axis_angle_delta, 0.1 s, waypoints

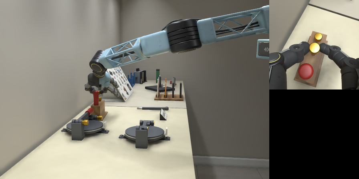R 722 -694 1044, -14 -75 -65, -98 18 0, 16, tips 0 -20 175, 30 106 171, 0 19 177, -30 107 171. Camera 1141 933 1345, -36 -92 -17, -93 36 0

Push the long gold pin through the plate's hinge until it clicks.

position: 0.0 -0.1 3.7; rotation: -0.26 -0.34 0.90 0.6; gripper: 0.1; thumb: 0.0 3.2 -1.6; index: 0.0 -0.7 0.4; middle: 0.0 -4.7 -2.9; ring: 0.0 -0.7 0.4
